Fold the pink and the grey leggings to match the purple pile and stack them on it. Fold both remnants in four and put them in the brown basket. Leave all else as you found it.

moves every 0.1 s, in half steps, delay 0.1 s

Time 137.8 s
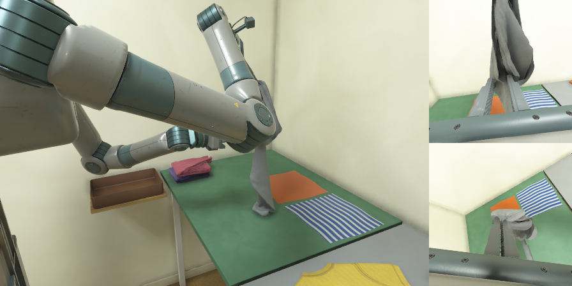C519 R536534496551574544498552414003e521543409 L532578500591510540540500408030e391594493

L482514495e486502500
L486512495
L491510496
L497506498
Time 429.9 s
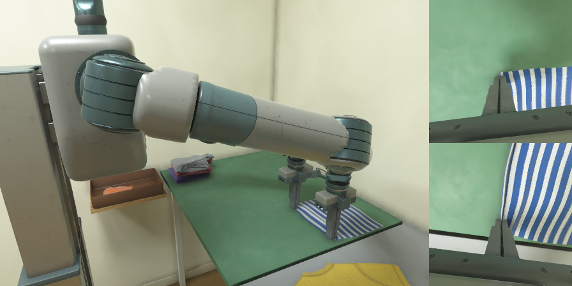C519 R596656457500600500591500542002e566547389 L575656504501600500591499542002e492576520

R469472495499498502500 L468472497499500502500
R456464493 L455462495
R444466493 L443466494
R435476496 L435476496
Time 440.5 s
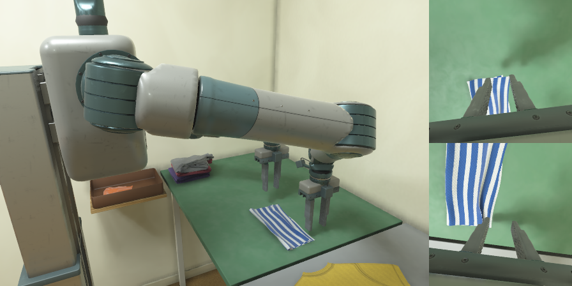C519 R583649462500600499591500542037e568540389 L553639512500600500590500543041e473578541

R450494470503500500496
R447500468
R447508470
R457514475
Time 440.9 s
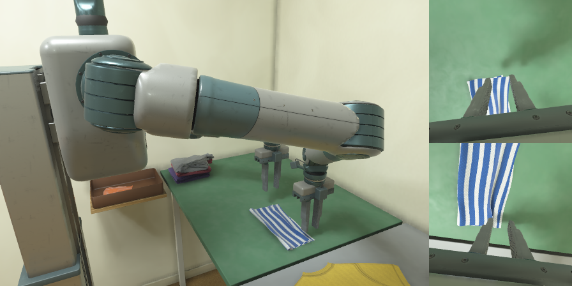C519 R577648458500600501591499542034e569539383 L553639512500600500590500543041e473578541

R467516481
R479512488e499506502
hold
hold
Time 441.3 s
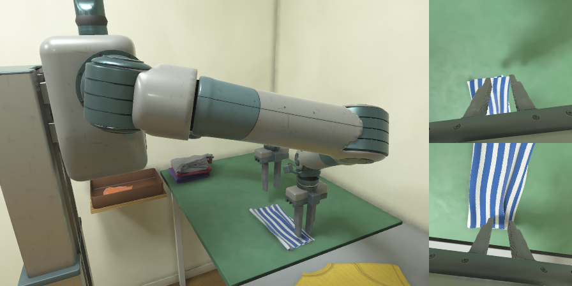C519 R572651455500600501591500542034e569540381 L553639512500600500590500543041e473578541

hold
hold
R498500499
R498510499
R497520498497500500500
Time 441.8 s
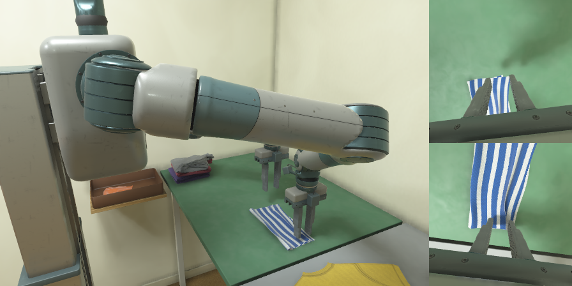C519 R571652455500600501591500542034e569540382 L553639512500600500590500543041e473578541

R497522498
hold
R497508500
hold
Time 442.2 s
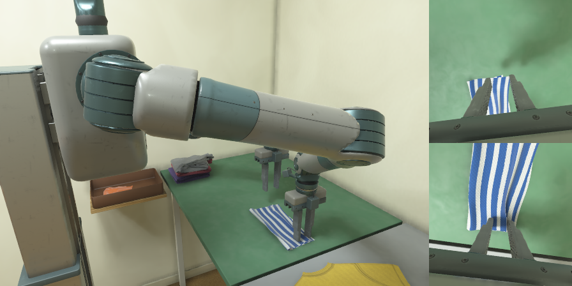C519 R571654455500600499591501542034e569542383 L553639512500600500590500543041e473578541

R498502499
R498502499
hold
R498502499
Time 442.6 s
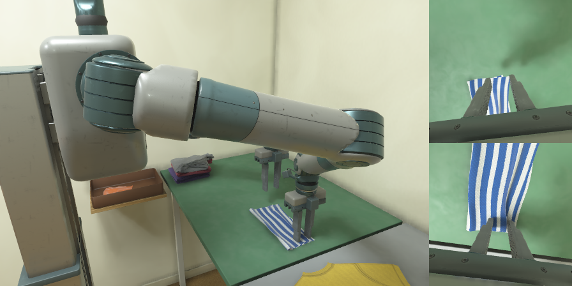C519 R571655455500600499591501542034e568542383 L553639512500600500590500543041e473578541

hold
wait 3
R498500499
R498500499501500498500
R498502499
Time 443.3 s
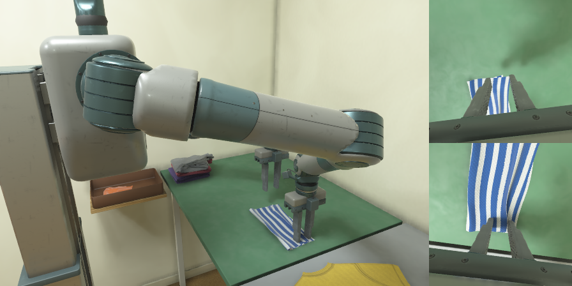C519 R571656455500600500591500542034e568543383 L553639512500600500590500543041e473578541

R497502498501500498497
hold
R498502499500500500506
hold
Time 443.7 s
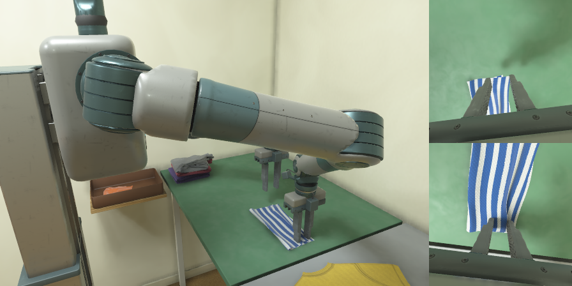C519 R571656455501600500591499542036e568543383 L553639512500600500590500543041e473578541

R501500498500500500506
R503500500
R504500501500500500505
R506500502
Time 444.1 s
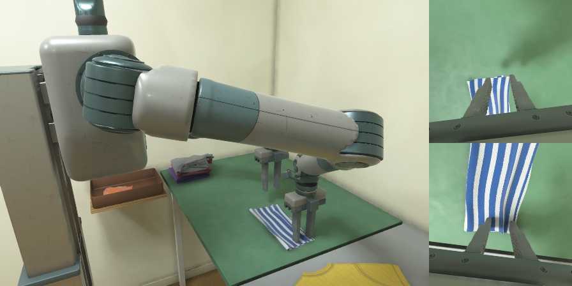C519 R572656455500600500591500542047e568543383 L553639512500600500590500543041e473578541

R506500502500500500505
R506500502
R506502502500500500505
R506502502
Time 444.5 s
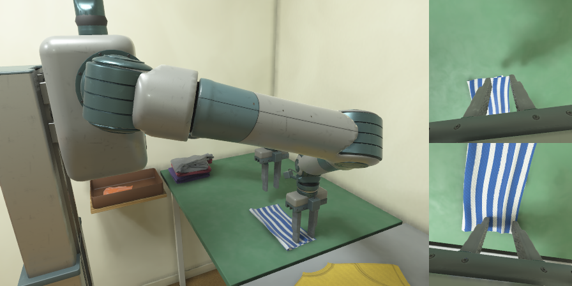C519 R573656456500600500591500542057e568543384 L553639512500600500590500543041e473578541

R506500502
hold
R503502500
hold
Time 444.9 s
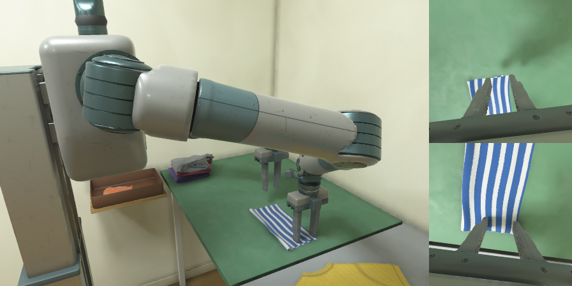C519 R574656456500600500591500542057e568543384 L553639512500600500590500543041e473578541

hold
R500484500501500498500 L492486511500504500500e498486513
R500466500501502498495 L485476528500510500496
R497446505501510498500 L474460550500522500500
R489434512501522498494 L462454564500534500497
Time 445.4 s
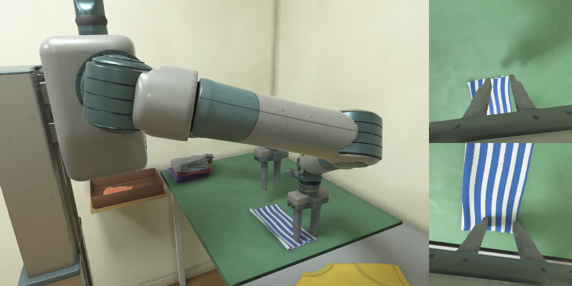C519 R574653456500600500591500542052e569541383 L552637514500600500592500540037e472576544

R478430524500534500500 L453450574500542500500
R471434538500540500494 L449452576499546502496
R463446550500544500500 L451458573499548502500
R460458553500546500500e494484547 L455464568499548502500
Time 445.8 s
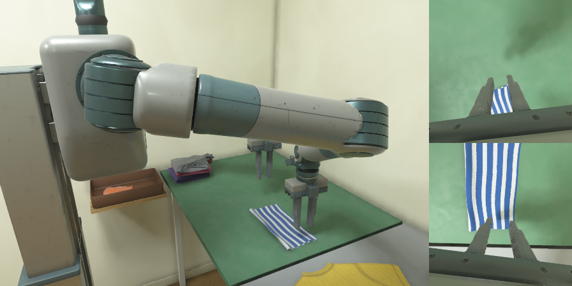C519 R571643460501600500597499526039e570536385 L546630526500600500598500519030e464570554

R462470554500548500500e492488550 L459472559500546500500
R463480550500548500500 L464476551500546500500
R467486547500548500500 L469480544500546500500
R467488547500548500496 L471482541500546500500
